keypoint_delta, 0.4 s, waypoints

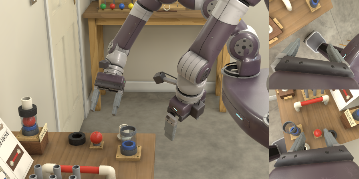R -118 658 1363, -23 75 -62, -97 -11 23, 64. L 119 573 1086, -6 90 43, 71 -26 65, 94. Camera 789, -1 40 92, 100 2 0

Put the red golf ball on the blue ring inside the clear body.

R500547499448463466468483518 L500500500
